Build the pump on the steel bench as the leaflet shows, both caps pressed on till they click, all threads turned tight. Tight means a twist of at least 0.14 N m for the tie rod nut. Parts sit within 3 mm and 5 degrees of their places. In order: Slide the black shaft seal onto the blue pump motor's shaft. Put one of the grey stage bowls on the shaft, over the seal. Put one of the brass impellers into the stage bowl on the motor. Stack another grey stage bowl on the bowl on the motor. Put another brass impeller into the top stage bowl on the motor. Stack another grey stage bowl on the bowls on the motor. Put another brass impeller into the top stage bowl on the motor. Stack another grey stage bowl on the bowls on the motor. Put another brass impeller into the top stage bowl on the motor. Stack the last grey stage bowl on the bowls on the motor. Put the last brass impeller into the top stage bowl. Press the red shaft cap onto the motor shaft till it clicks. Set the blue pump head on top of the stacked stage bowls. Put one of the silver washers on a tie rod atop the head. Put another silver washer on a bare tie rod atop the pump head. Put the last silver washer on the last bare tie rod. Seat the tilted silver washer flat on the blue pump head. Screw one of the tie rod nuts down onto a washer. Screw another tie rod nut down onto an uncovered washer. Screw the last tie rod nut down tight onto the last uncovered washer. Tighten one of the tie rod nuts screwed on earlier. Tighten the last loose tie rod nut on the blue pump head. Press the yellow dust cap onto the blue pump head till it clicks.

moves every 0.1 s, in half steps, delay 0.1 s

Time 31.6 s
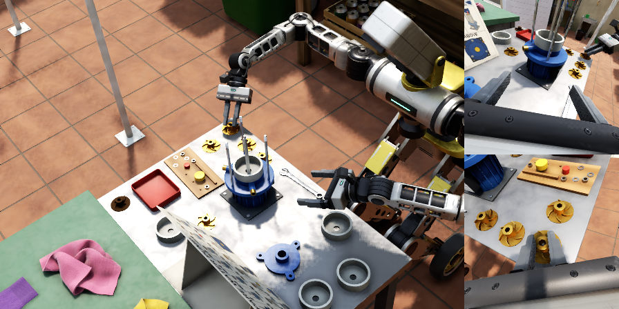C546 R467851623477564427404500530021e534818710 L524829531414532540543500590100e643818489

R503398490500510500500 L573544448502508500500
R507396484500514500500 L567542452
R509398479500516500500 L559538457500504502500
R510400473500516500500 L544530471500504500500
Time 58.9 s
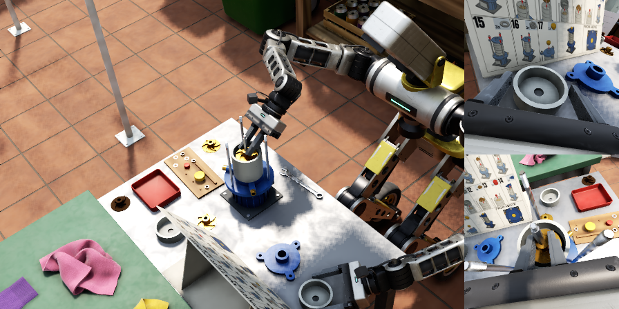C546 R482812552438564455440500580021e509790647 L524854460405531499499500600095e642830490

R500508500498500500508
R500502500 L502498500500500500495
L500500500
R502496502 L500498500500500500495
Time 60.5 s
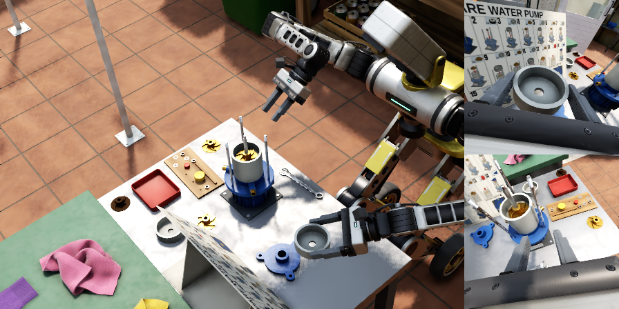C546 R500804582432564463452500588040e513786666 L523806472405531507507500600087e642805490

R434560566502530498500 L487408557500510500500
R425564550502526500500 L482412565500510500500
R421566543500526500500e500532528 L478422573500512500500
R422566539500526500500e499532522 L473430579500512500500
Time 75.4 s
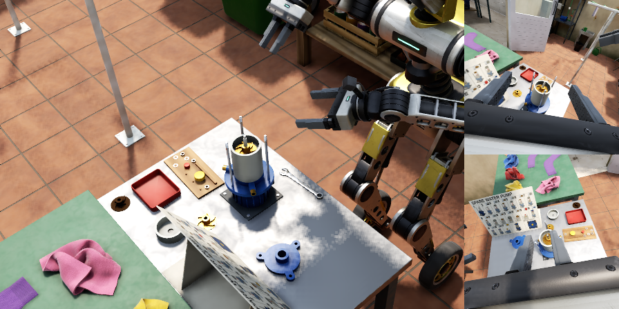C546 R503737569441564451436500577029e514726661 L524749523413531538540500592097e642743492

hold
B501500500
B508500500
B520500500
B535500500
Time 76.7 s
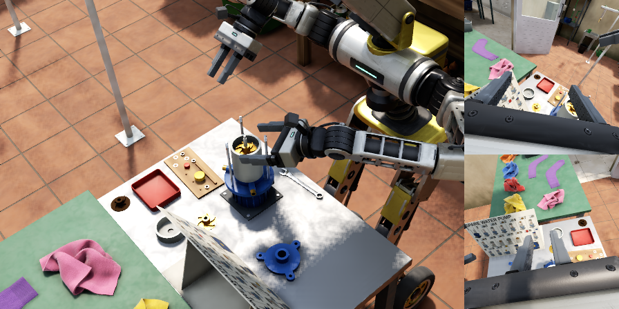C546 R468737542441564451436500577029e479726633 L489749496413531538540500592097e607743464

B509500500
hold
hold
hold
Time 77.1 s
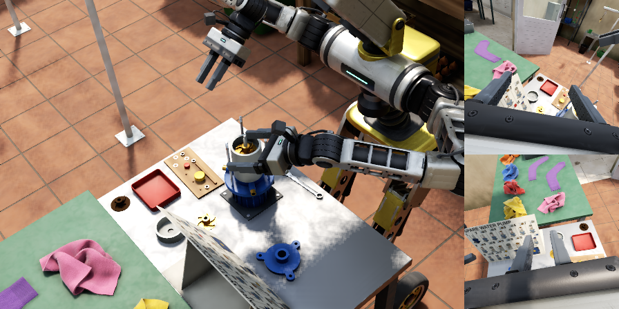C546 R463737538441564451436500577029e475726630 L484748492413531539540500591097e602743460

hold
hold
hold
R496514498500498498540
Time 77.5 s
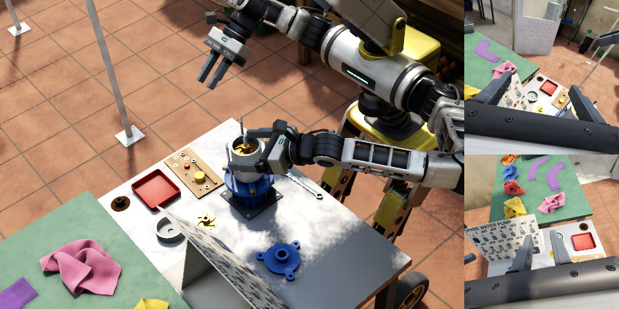C546 R464737539441564451436500577029e475726630 L484748493413531538540500591097e602743461

R488532493502496498540
R481556491504494496540
R475574486504492494536
R469588484506492494500
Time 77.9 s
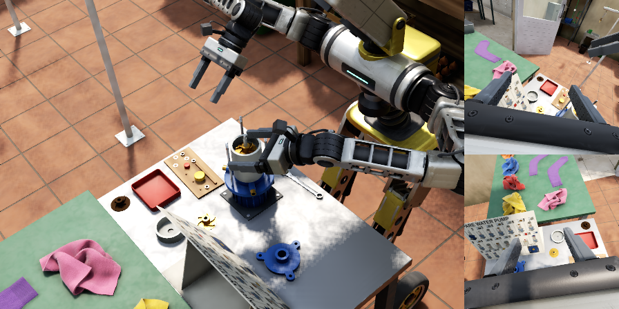C546 R461745537444566450433500575088e473730630 L484748493413531538540500591097e602743461

R467594484506490494500
R467596482504488494500e488538507
R465596482504488494500e488540505
R465594482506486494500e488542499
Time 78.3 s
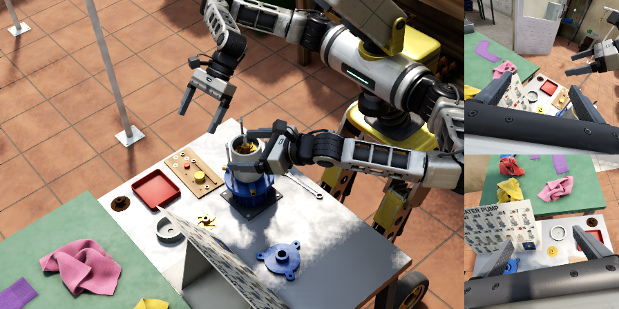C546 R454766533451571449428500569100e469739631 L484748493413531538540500591097e602743461

R465596484506486494500e490540499
R465596484504486496500
R467594482504486496500
R465594482506486496500
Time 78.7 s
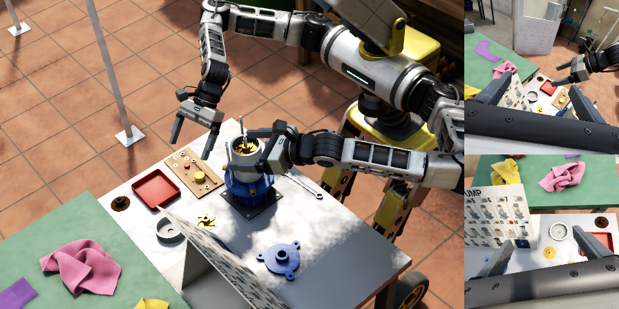C546 R446787529459575447421500561100e467748630 L484748493413531538540500592097e602743461

R465594482506486496500
R465596484504486496500
R465594484504486496500
R465594486504486496500e498532474
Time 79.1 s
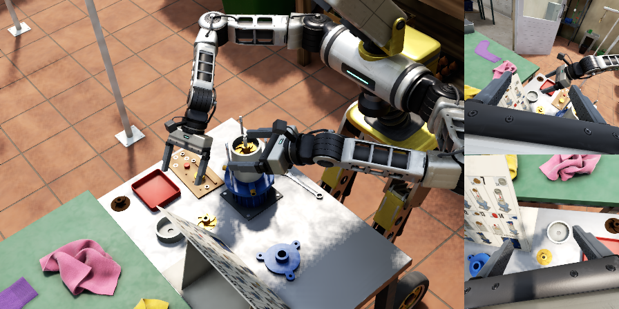C546 R438808526468578447415500552100e465757627 L484748493413531538540500592097e602743461

R465594486504488498500
R463594486504488498500
R463594486504488498500
R465588488504488498500
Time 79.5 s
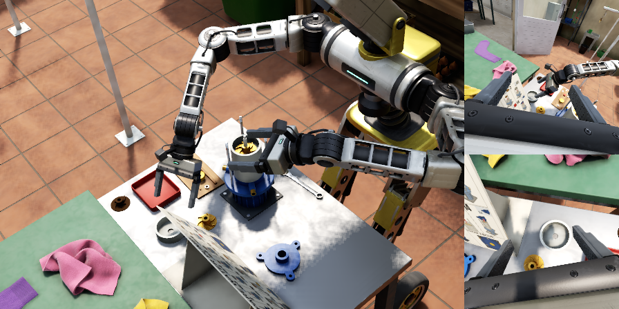C546 R430829522475581447410500543100e465765619 L484748493413531538540500592097e602743461

R471578490504490498500
R478558493504494500500
R484536495502496500500
R492516498
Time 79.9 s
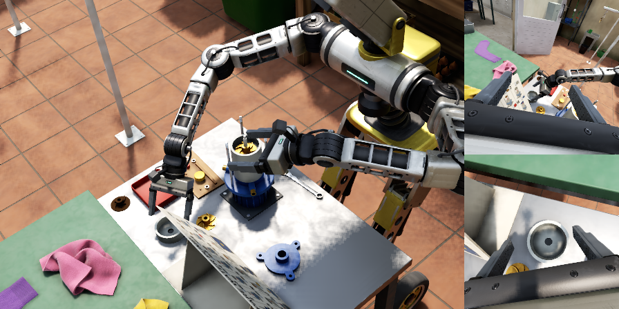C546 R425843521479583448407500538100e467775611 L484748493413531538540500592097e602743461

R498504500
hold
hold
R498514502
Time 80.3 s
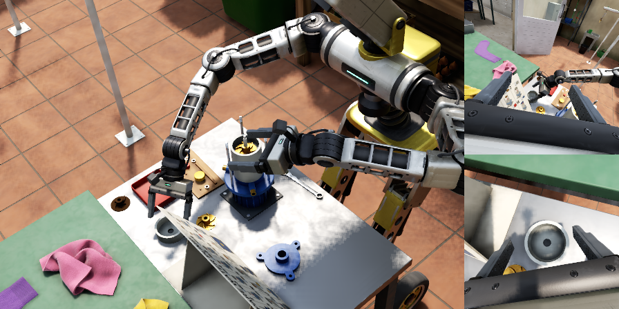C546 R424846521479583448407500537100e467777609 L484748493413531538540500591097e602743461

R498530506
R500538506
R498538506
R498532502
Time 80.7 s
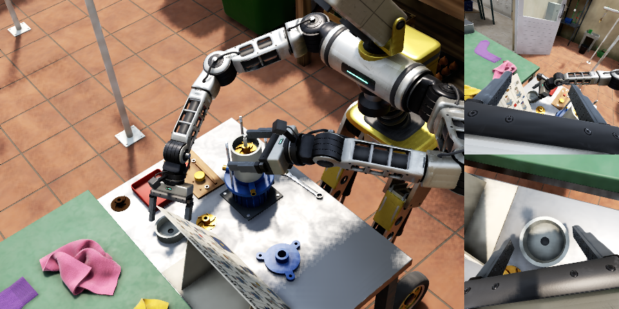C546 R423852522479583448407500537100e468780609 L484748493413531538540500591097e602743461

R498524498
R500512496
R500504500
hold
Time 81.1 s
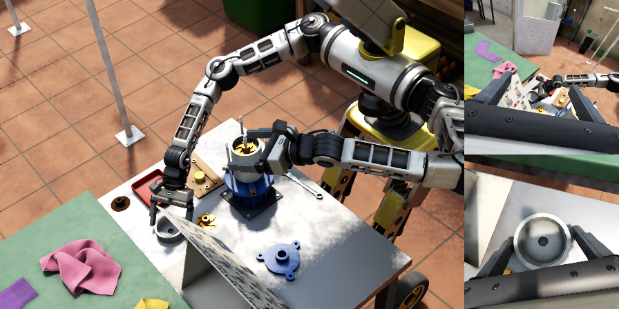C546 R423856521479583448407500537100e469783607 L484748493413531538540500591097e602743461

R500500500500500500495
hold
R500500500500500500495
hold
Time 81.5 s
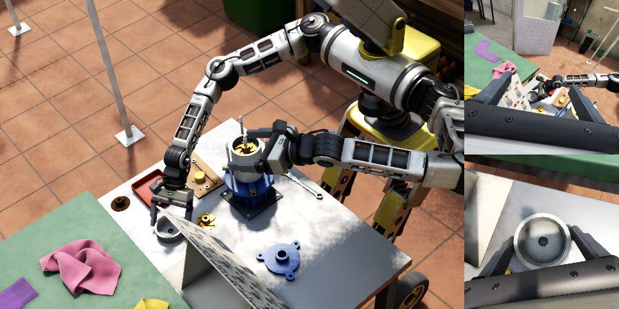C546 R423856521479583448407500537090e469783607 L484748493413531538540500591097e602743461

R500500500500500500495
hold
R500500500500500500495
hold
R500500500500500500495
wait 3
R500498500
R500484500
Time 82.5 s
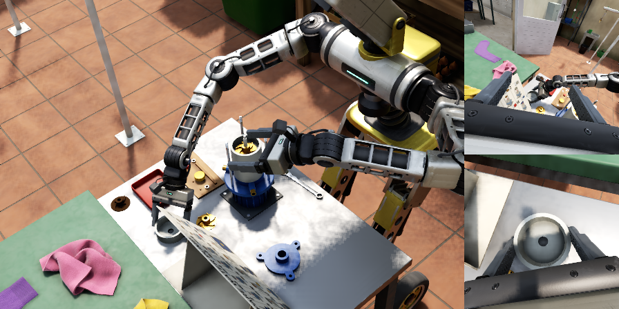C546 R423856521479583448407500537086e469783607 L484748493413531538540500591097e602743461

R500466500
R500440502
R502418502500498500500
R508406506500496500500
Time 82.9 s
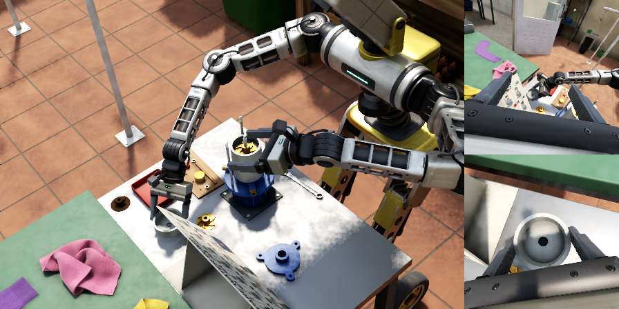C546 R423849522479583448407500537086e468779609 L484748493413531538540500591097e602743461

R513402513500492500500e488444535
R521400519500488500500
R527402524500486498500
R531404526500486498500
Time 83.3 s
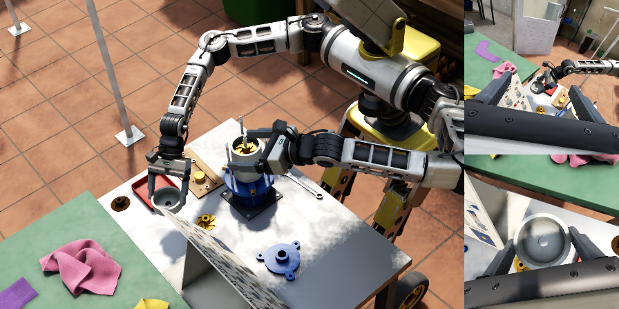C546 R427825525482583447405499531086e465767618 L484748493413531539540500591097e602743461

R535404526500486500500
R540408528500484500500
R544410531500484498500
R550414531500484498500
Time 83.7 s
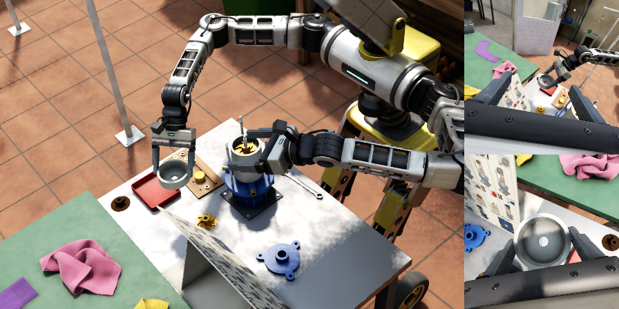C546 R435805531488583445402499520086e465759628 L484748493413531539540500591097e602743461

R556418533502484500500
R562422534500484500500
R566428536500484498500
R574438540500482498500e515476543
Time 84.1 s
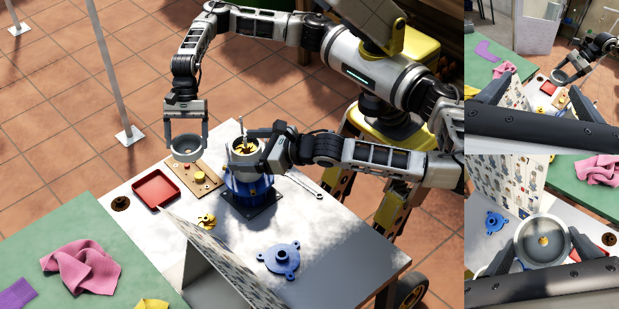C546 R447787538495583444400499509086e468754637 L484748493413531539540500591097e602743461

R582452545500482500500
R587472549500482500500
R589492551500482498500
R581512547500482498500
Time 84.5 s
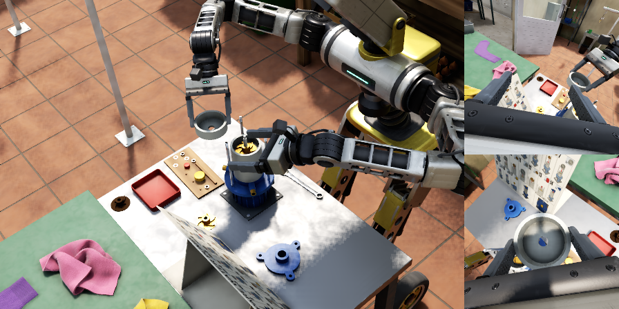C546 R465779548501583444400499496086e471751647 L484748493413531539540500591097e602743461

R572524542500484498500
R554526531502488498500
R535520520
R516510509
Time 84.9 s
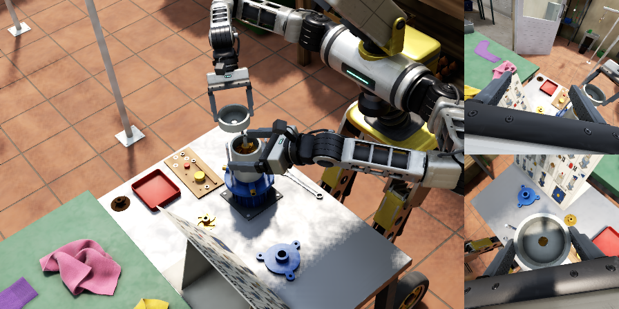C546 R479783557507583445401500486086e475754657 L484748493413531539540500591097e602743461

R504502502500498500500
hold
hold
R509502486
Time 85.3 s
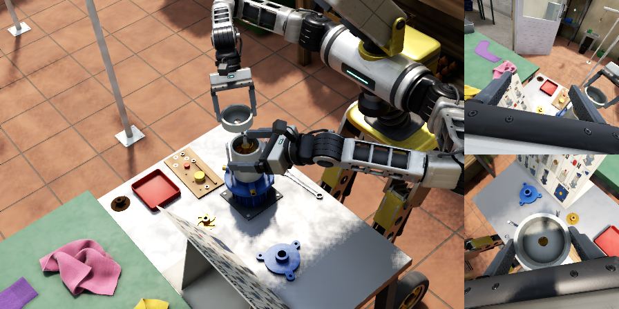C546 R480784557508583445401500485086e476754658 L484748493413531538540500591097e602743461

R518504475
R520508473
R517514477
R511526487
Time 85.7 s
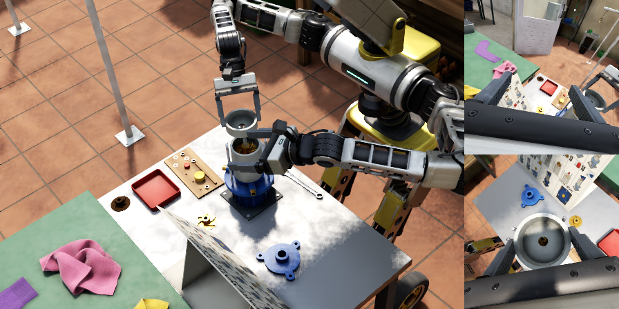C546 R483785552508583445401500485086e474754654 L484748493413531538540500592097e602743461

R504534496
R500530500
R500522500
R500516500e502498504
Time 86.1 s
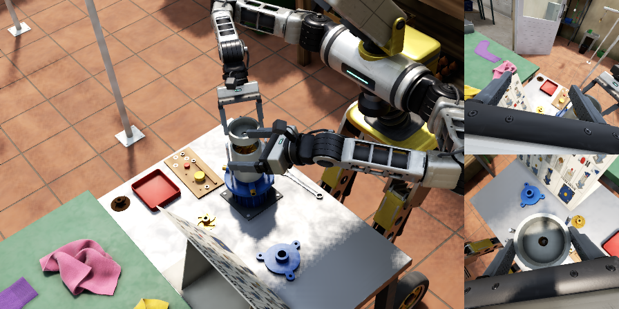C546 R484791551508583445401500485086e473755653 L484748493413531538540500591097e602743461

R498516500
R498516500
R500518500
R500516500
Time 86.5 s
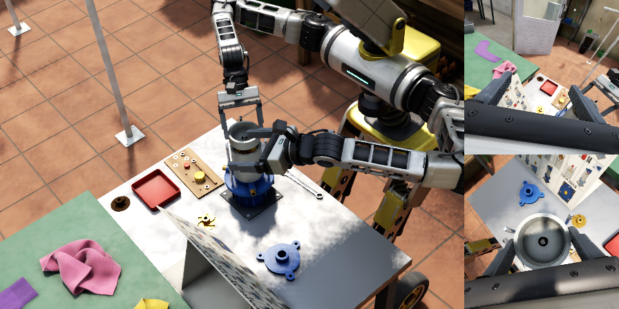C546 R484795551508583445401500485086e473756653 L484748493413531538540500591097e602743461

R500516500
R500516502
R500516502
R500516500
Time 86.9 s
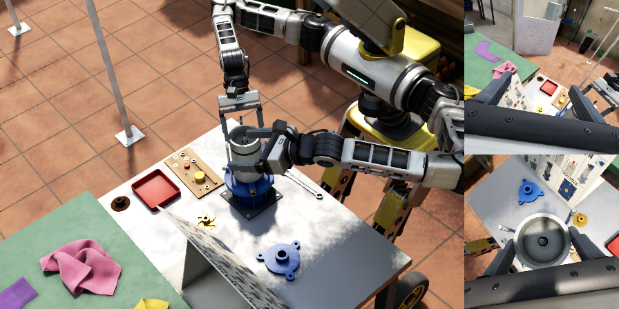C546 R484799551508583445401500485086e473757653 L484748493413531538540500591097e602743461

R500514500
R502508500
hold
R500506500500500500500
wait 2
R500504500500500500510 L502516500498504496460
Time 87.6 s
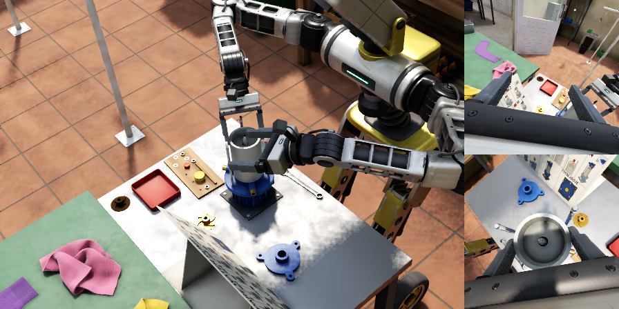C546 R484801551508583444401500485086e473758654 L484748493413531538540500591097e602743461

R500502500 L506534500496508492460
L510560503493512486467
R500496500 L514580503489516479500
R500482500 L518598505485522475500
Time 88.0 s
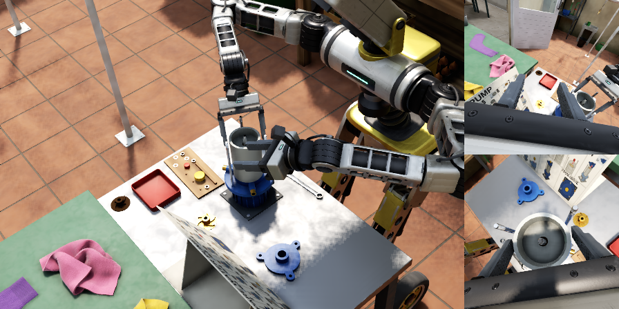C546 R484801551508583444401500485096e473758654 L486756493417537542545500589054e602746460

R500464500 L520608503484524473500
R500444498 L522610501482524473500e478514501
R496430496500500500495 L522610503481524475500
R483432483496496500500 L522608501479524475500
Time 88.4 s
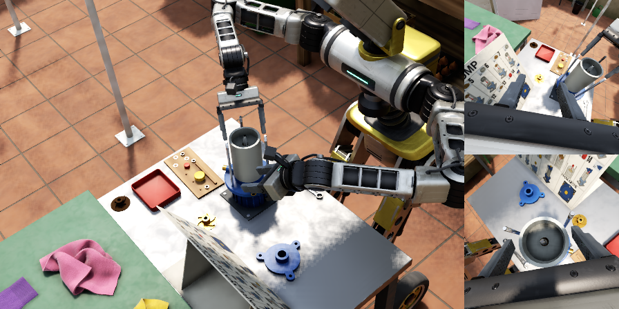C546 R484793551508583444401500485096e473756653 L490778494434557549560500580054e597751460

R468444468490492497495 L522610501477524475500
R451456451484490497500 L522608499477522477500
R438466438480486497495e484496461 L522608499477522479500
R434488438482484495500 L522608497475524481500
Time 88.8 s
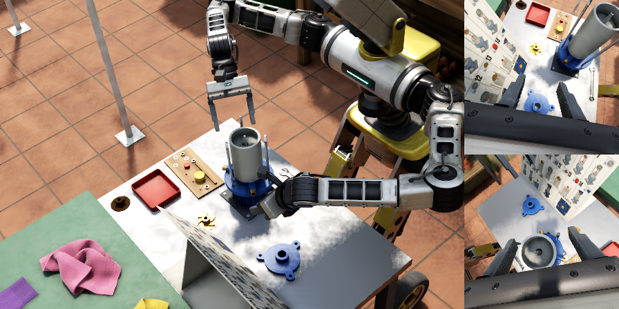C546 R477781545512579439402500481086e471753648 L495802494455575548573500568054e591755460

R433514444488484497495 L520608497473524480500e455512513
R435544452494482500500 L520606497473524482500e459512514
R436566458500482500495 L520602495473524484500e457516515
R442580463502482502500 L520596495475522484500
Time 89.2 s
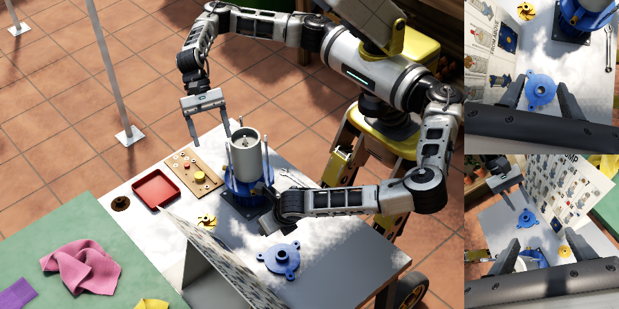C546 R463783532522573435405500468076e467756637 L499826494475589539584500554054e582758463

R448590469502482502495 L516586497477518487500
R457596477500482500500 L510562497482512493500
R469602486496484500495 L508540498488508495500
R482606495494484500500 L504516498494504498500
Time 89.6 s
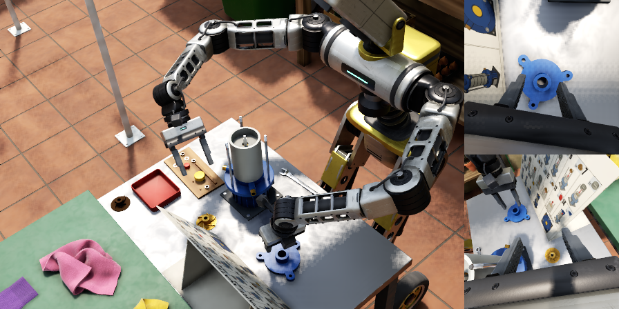C546 R451802526532573439411501455066e465764624 L503844493488596526591500541054e574763466

R494606502494486498495 L500504500
R502608508492488496500 L500500500
R505606510492488496495
R507600512492488496500
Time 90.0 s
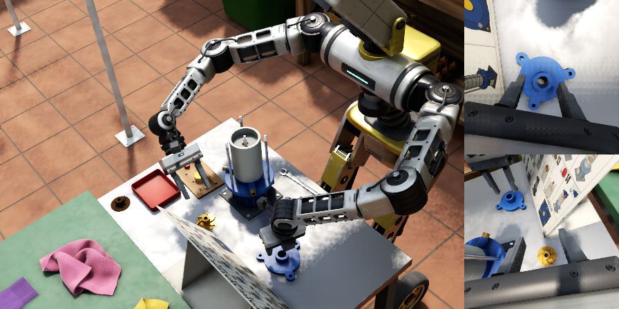C546 R449825526540569440417500445056e467777619 L503846492490597524592500540054e573763467

R507590510492490496495
R506570508496492498500
R504546506498494498495
R502522502
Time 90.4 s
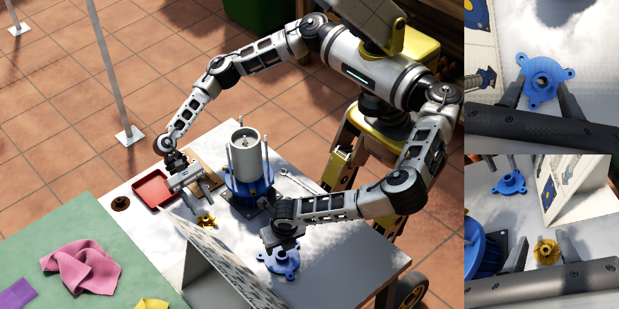C546 R451844528547565440421500438046e470788614 L503846493490597524592500540054e573763467

hold
hold
hold
hold
R498512502
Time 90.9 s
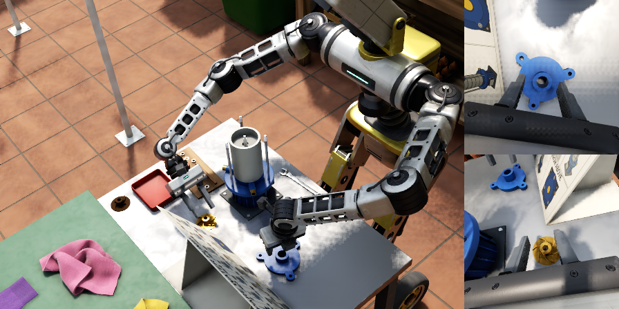C546 R451847528548564440422500437041e471789612 L503846492490597524592500540054e573763467

R498524502
R500532500500498500500
R500532500
R500528500
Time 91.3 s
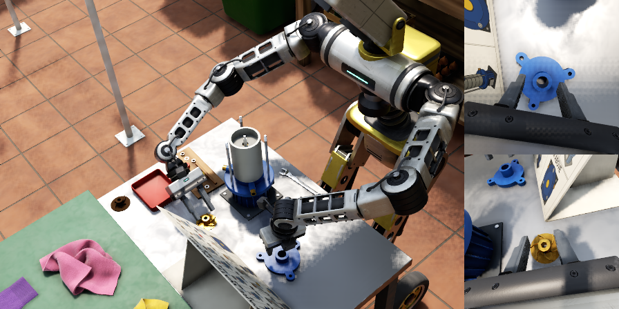C546 R451852528548564441422500437041e472791609 L503846493490597524592500540054e573763467

R500520500
R500510500
hold
hold
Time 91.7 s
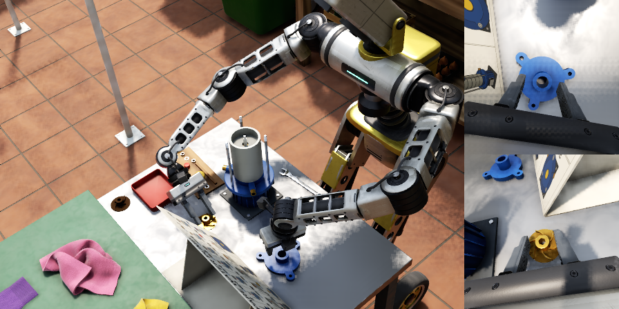C546 R451856529549564441423500437041e473793607 L503846493490597524592500540054e573763467

R500502500500500500460
hold
hold
hold
R500500500
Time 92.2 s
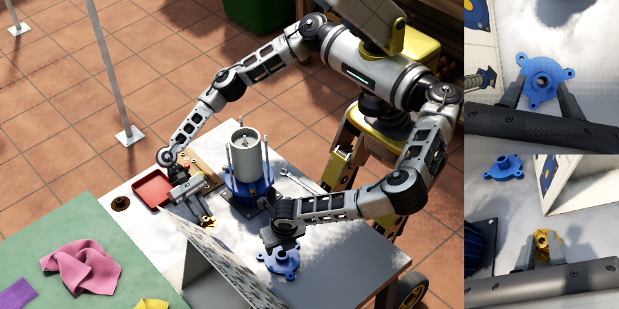C546 R451856528549564441423500437021e473794606 L503846493490597524592500540054e573763467

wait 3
R500492500
R500478500
R500452500
R498428500e478460533
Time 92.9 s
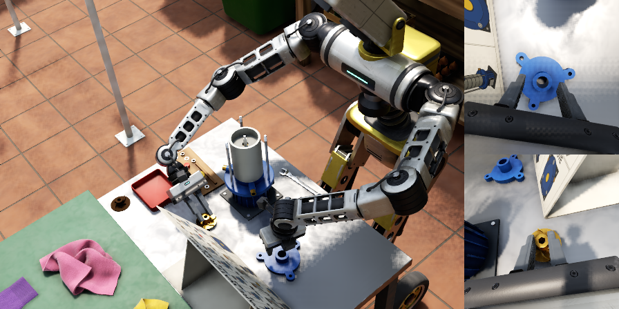C546 R451853528548565441423500437021e473793608 L503846492490597524592500540054e573763467

R496410500498498500500
R492402500500496500500
R488398499500492500500
R482398499500490500500
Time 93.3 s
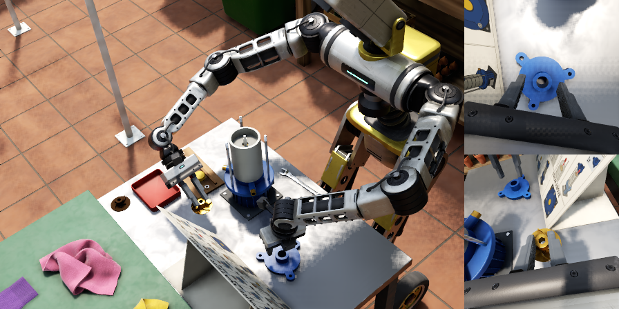C546 R450833528549565442424500435021e468783614 L503846493490597524592500540054e573763467

R478400499500490500500
R478400497500490500500
R484400499500490498500
R492398506500488498500
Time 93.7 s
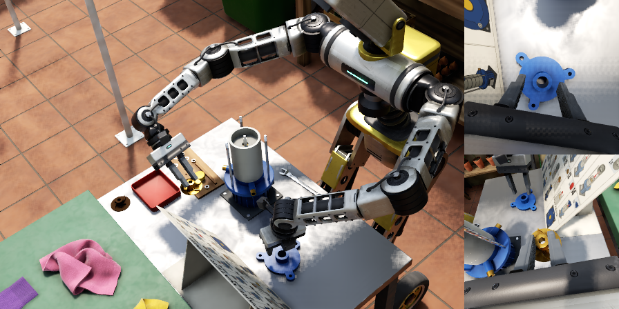C546 R445811528554565446429500430021e466773610 L503846492490597524592500540054e573763467

R507400512500488500500
R525404521500488500500
R542412531498488500500
R556422537498490500500e494470564
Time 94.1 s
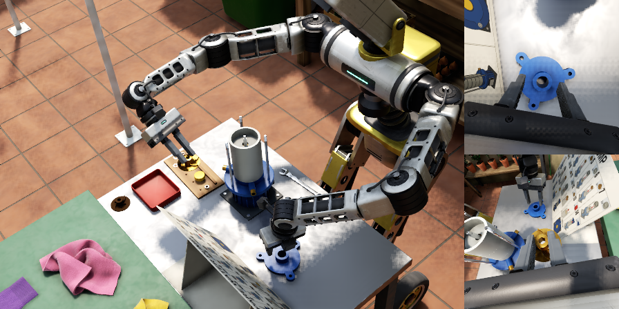C546 R448790532558565451435500424021e466764609 L503846492490597524592500540054e573763467

R568438544500490500500e496476568
R577450547500488498500e504486572
R585470549500488498500
R589490549500488498500
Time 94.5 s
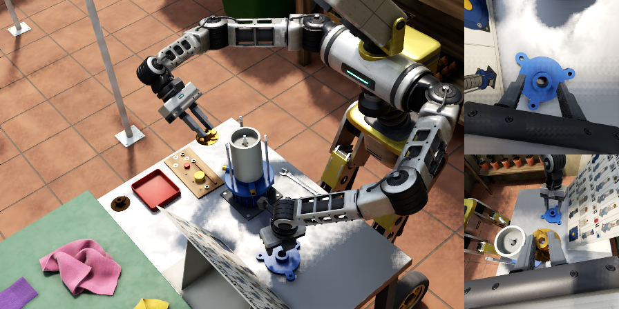C546 R463778541562565455442499419021e465759624 L503846493490597524592500540054e573763467

R587510545500488498500
R578528539500488498500
R560534530500490498500
R541528518500494500500
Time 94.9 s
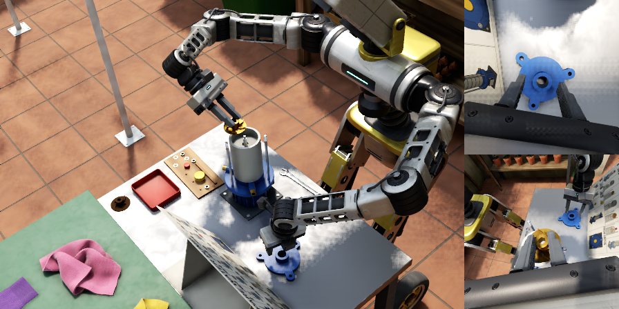C546 R481781550565565461449500414021e467761637 L503846493490597524592500540054e573763467

R523518509500496500500
R510508505
hold
R500500500
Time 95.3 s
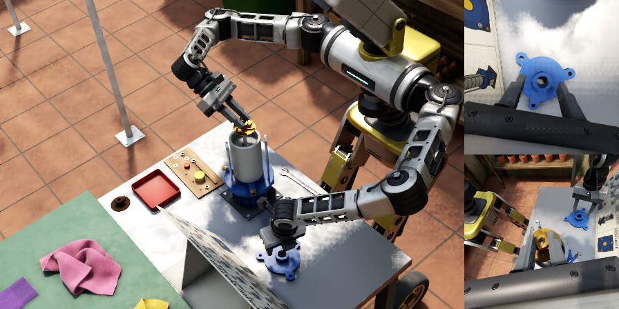C546 R486784552566564462451500413021e468763641 L503846492490597524592500540054e573763467

hold
R500506500500496500500
R498514500500486500500
R496522500500478500500
R498528502500476500500
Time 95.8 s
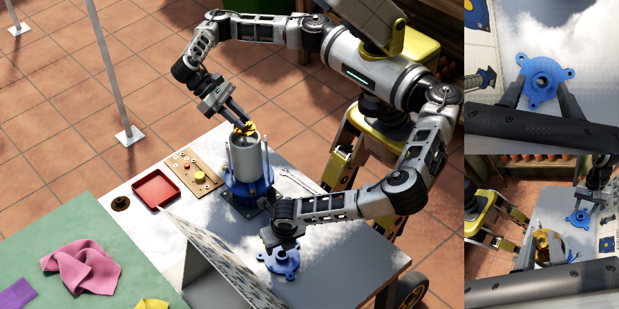C546 R485785552568564465455500411021e468764639 L503846493490597524592500540054e573763467

R498528502500482500500
R500524500e498502492
R500518500500498500500
R500516500
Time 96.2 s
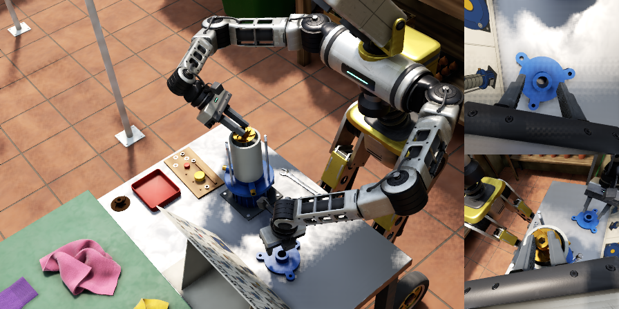C546 R485790552572564474467500406021e467765635 L503846493490597524592500540054e573763467

R500516500
R500514500
R500510500
hold
